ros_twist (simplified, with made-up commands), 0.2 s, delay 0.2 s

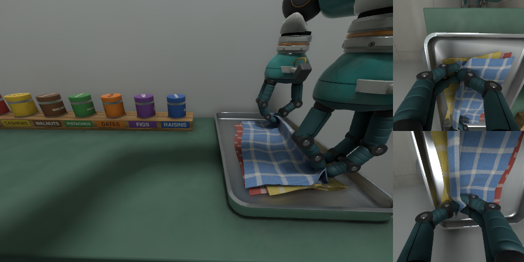R 546 -223 39, 0 0 -100, 13 99 0, 0, tips 0 -6 142, 12 7 144, -12 7 144. L 364 -202 39, 1 0 -100, 13 99 0, 0, tips 0 6 142, 12 -6 144, -12 -5 144. Base. Head -3 27. Camera 193 -5 185, 89 -5 -45, -5 -100 0

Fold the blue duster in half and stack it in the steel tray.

right_twist: {linear: {x: 0.000, y: 0.000, z: 0.000}, angular: {x: 0.00, y: 0.00, z: 0.00}}
right_gripper: {position: 0.000}
right_thumb: {thumb_x: 0.000, thumb_y: -0.015, thumb_z: 0.010}
right_index: {index_x: 0.000, index_y: 0.011, index_z: 0.007}
right_middle: {middle_x: 0.000, middle_y: 0.010, middle_z: 0.006}
left_twist: {linear: {x: -0.001, y: -0.002, z: 0.001}, angular: {x: 0.00, y: 0.00, z: 0.00}}
left_gripper: {position: 0.000}
left_thumb: {thumb_x: 0.000, thumb_y: 0.014, thumb_z: 0.010}
left_index: {index_x: 0.000, index_y: -0.011, index_z: 0.007}
left_middle: {middle_x: 0.000, middle_y: -0.012, middle_z: 0.006}
cmd_vel: {linear: {x: 0.000, y: 0.000}, angular: {z: 0.00}}
head: {pan: 0.00, tilt: 0.00}
